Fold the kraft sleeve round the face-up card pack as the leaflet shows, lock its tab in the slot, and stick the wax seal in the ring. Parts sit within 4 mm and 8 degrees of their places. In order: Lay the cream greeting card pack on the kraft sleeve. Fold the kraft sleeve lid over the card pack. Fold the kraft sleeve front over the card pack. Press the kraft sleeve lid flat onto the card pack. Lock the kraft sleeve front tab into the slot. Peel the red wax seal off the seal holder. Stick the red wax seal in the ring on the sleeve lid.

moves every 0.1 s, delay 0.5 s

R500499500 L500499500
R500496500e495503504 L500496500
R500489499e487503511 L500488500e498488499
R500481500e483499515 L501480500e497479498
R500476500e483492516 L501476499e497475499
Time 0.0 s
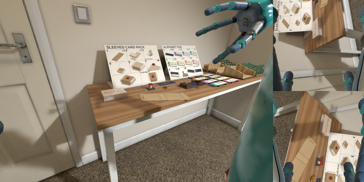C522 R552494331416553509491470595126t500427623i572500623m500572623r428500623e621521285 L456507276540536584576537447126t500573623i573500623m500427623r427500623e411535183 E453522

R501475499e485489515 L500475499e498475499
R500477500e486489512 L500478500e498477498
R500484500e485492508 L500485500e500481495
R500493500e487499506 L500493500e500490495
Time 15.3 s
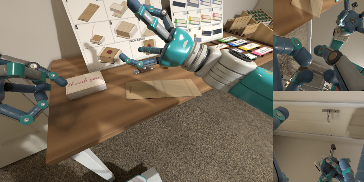C545 R498520319408480534462567436104t500442623i592500612m500559623r408500612e605537257 L464532288581542542490440580006t500500623i519500591m500480591r481500591e381513206 E475545

R483512504491494479500e470446553 L499505499503499513500
R481512503491493478500e463449546 L499504499502499512500
R479512502492494477500e454447542 L500502499501499508500
R477514503492495475500e445445537
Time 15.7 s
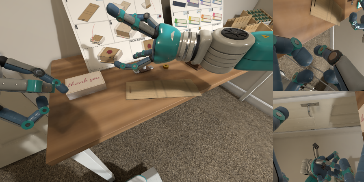C545 R492524320404504528481563425104t500442623i592500612m500559623r408500612e614513296 L463536288566559546505435576006t500500623i519500591m500480591r481500591e379508210 E475545

R477514503492495473500e439446529
R478513503493496475500e437448520
R480511502495498477500e435450511
R481511502496499478500e431452502 Le500500500
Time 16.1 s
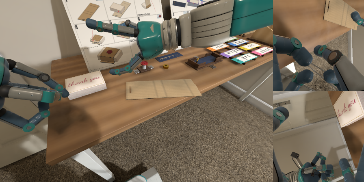C545 R484531321408535517506555417104t500442623i592500612m500559623r408500612e602491319 L462539288552569549517435574006t500500623i519500591m500480591r481500591e380509214 E475545

R482511502497500478500e426453492
R482510503498501478500e432467486
R482509503499501479500e449492487
R483511501498500480500e461514490
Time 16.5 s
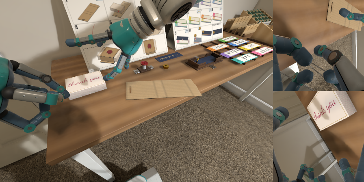C545 R475538322426567505529539412104t500442623i592500612m500559623r408500612e577469331 L462539288550571550518435574006t500500623i519500591m500480591r481500591e381510214 E475545

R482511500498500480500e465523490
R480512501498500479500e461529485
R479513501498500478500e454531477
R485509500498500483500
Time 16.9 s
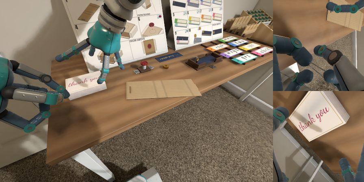C545 R467544323451587502540524411104t500442623i592500612m500559623r408500612e547451328 L462539288550571550518435574006t500500623i519500591m500480591r481500591e381510214 E475545

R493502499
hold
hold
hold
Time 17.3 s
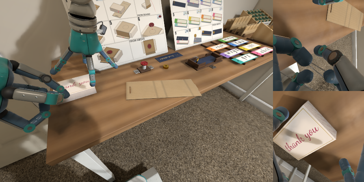C545 R459550324480598499545508411104t500442623i592500612m500559623r408500612e531459323 L462539288550571550518435574006t500500623i519500591m500480591r481500591e381510214 E475545

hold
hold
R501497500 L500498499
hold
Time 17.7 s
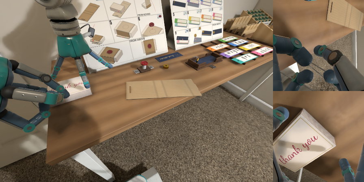C545 R455553324495600497545499411104t500442623i592500612m500559623r408500612e521465317 L462539288551571550518435574006t500500623i519500591m500480591r481500591e381510214 E475545

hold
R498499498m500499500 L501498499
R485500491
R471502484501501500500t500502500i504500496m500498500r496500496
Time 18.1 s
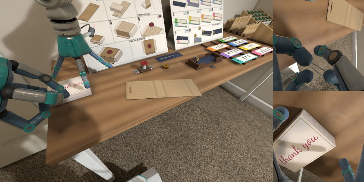C545 R455553324495600497545500411104t500442623i592500612m500559623r408500612e521465317 L462539288551571549518435574006t500500623i519500591m500480591r481500591e381510214 E475545

R468507481i503500497r497500497
R473512484t500504500i504500496m500497500r496500496
R485518491500501500500t500505501m500491501
R495521497t500502500m500498500
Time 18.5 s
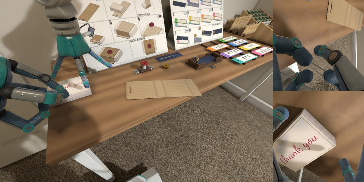C545 R454552324495600497545500411104t500442623i592500612m500559623r408500612e521465317 L462539288551571549518435574006t500500623i519500591m500480591r481500591e381509214 E475545

R500513499t500504501i504500497m500491501
Rt500499500i502500498m500502500r498500498
Ri502500498
R500499500t500501500i503500497m500497500r495500496
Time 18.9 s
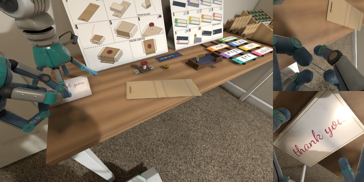C545 R442557317495600498544500410098t500444623i592500612m500556623r408500612e510473307 L462539288551571550518435574006t500500623i519500591m500480591r481500591e381509214 E475545

R500499500t500511500m500489500
Rt500512500i502500498
Rt500504500m500496500
Rt500513498i497500503m500481497r501500500
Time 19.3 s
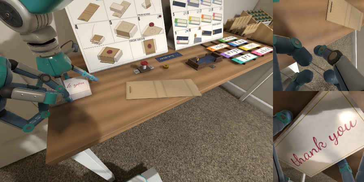C545 R442562317496600498544500410091t500447624i593500611m500551624r409500613e508479304 L462539288551571549518435574006t500500623i519500591m500480591r481500591e381509214 E475545

Rt500525495i496500504m500465490r504500503
Rt500530492i495500504m500458485r506500505
Ri495500504r505500504
Rt500533490i495500504m500456483r504500503
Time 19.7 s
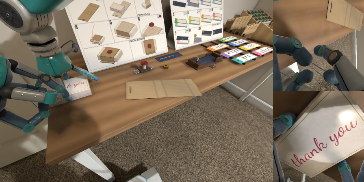C545 R441562317495600498544500410081t500452624i596500609m500547624r405500609e508479304 L462539288551571549518435574006t500500623i519500591m500480591r481500591e381509214 E475545

Ri495500504
Rt500532491i494500504r502500501
R501495499
R501479500t500531491m500457484r501500500e501481507
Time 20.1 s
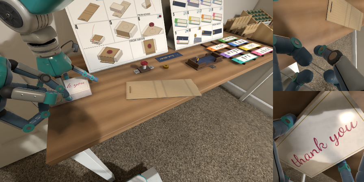C545 R441562317495600498544500410079t500454623i592500612m500546623r411500615e508479303 L462539288551571549518435574006t500500623i519500591m500480591r481500591e381509214 E475545

R503464501500503500500i496500502e505468513
R518464501501516500500i495500503e517458523
R534473500501529500500
R545483502500538500500t500530492i496500502
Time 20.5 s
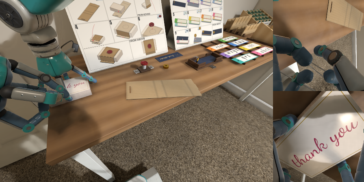C545 R442562317496600498544500410078t500454623i586500617m500546623r415500618e508479303 L462539288551571549518435574006t500500623i519500591m500480591r481500591e381509214 E475545

R549493502500543500500e531466520
R550497502500545500500e527468514
R551497501500545500500i498500501m500458485e524468509
R551497501501545500500e522470506
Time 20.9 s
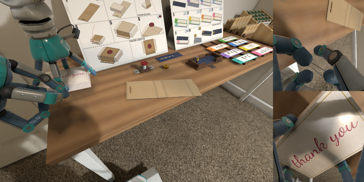C545 R447550317495600500529501404078t500454623i581500619m500546623r419500620e512467310 L462539288551571550518435574006t500500623i519500591m500480591r481500591e381510214 E475545

R551497502501545500500e520472503
R550497502500545500500e522478504
R549498501500545500500e535491512
R547504501500542500500e541507517
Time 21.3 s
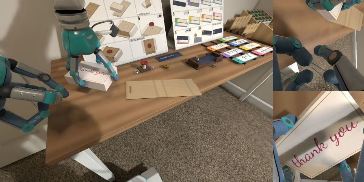C545 R467547318495600502466500406078t500454623i578500621m500546623r420500620e525450319 L462539288551571549518435574006t500500623i519500591m500480591r481500591e381510214 E475545

R543512501501538500500e538515516
R527520500501525500500e523524512
R510525500500510500500
R502519500
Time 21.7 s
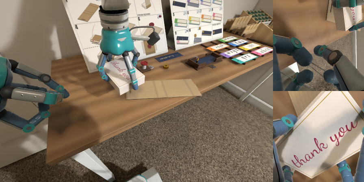C545 R489547320497600505415500448078t500454623i577500622m500546623r420500620e535438321 L462539288551571549518435574006t500500623i519500591m500480591r481500591e381510214 E475545

hold
hold
hold
R500502501500501500500
